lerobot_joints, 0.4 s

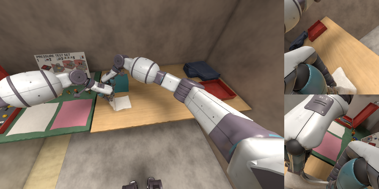R joints 77 12 -67 74 86 -68 -39, 702 178 135, -9 3 -100, -1 100 3, 0, tips 20 47 154, 25 65 155, 9 56 79. L joints 89 59 -93 107 106 -46 -56, 605 174 132, 9 -4 -100, -1 100 -4, 0, tips 22 -44 154, 25 -65 155, 9 -56 78. Torso joints 528. Base. Camera 154 -9 699, 64 -7 -77, -12 -99 0
{"right_j1.pos": 77.0, "right_j2.pos": 12.4, "right_j3.pos": -67.3, "right_j4.pos": 73.6, "right_j5.pos": 86.4, "right_j6.pos": -67.8, "right_j7.pos": -39.4, "right_grip.pos": 0, "right_thumb_x.pos": 19.5, "right_thumb_y.pos": 47.5, "right_thumb_z.pos": 154.0, "right_index_x.pos": 24.9, "right_index_y.pos": 65.2, "right_index_z.pos": 155.3, "right_middle_x.pos": 9.0, "right_middle_y.pos": 56.2, "right_middle_z.pos": 78.5, "left_j1.pos": 89.5, "left_j2.pos": 58.8, "left_j3.pos": -92.8, "left_j4.pos": 106.9, "left_j5.pos": 105.8, "left_j6.pos": -45.8, "left_j7.pos": -55.8, "left_grip.pos": 0, "left_thumb_x.pos": 22.1, "left_thumb_y.pos": -44.4, "left_thumb_z.pos": 154.2, "left_index_x.pos": 25.4, "left_index_y.pos": -65.4, "left_index_z.pos": 155.3, "left_middle_x.pos": 8.8, "left_middle_y.pos": -56.1, "left_middle_z.pos": 78.4, "t1.pos": 527.9, "forward.pos": 0.0, "left.pos": 0.0, "turn_left.pos": 0.0}

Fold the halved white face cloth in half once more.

{"right_j1.pos": 76.1, "right_j2.pos": 13.7, "right_j3.pos": -67.1, "right_j4.pos": 73.9, "right_j5.pos": 87.3, "right_j6.pos": -68.5, "right_j7.pos": -42.4, "right_grip.pos": 0, "right_thumb_x.pos": 23.4, "right_thumb_y.pos": 65.9, "right_thumb_z.pos": 147.6, "right_index_x.pos": 27.7, "right_index_y.pos": 49.0, "right_index_z.pos": 149.0, "right_middle_x.pos": 9.0, "right_middle_y.pos": 56.3, "right_middle_z.pos": 78.5, "left_j1.pos": 89.9, "left_j2.pos": 57.3, "left_j3.pos": -94.9, "left_j4.pos": 108.0, "left_j5.pos": 102.0, "left_j6.pos": -42.4, "left_j7.pos": -50.6, "left_grip.pos": 0, "left_thumb_x.pos": 22.9, "left_thumb_y.pos": -62.7, "left_thumb_z.pos": 148.4, "left_index_x.pos": 27.9, "left_index_y.pos": -48.6, "left_index_z.pos": 149.4, "left_middle_x.pos": 8.8, "left_middle_y.pos": -56.2, "left_middle_z.pos": 78.3, "t1.pos": 527.8, "forward.pos": 0.1, "left.pos": 0.0, "turn_left.pos": 0.0}
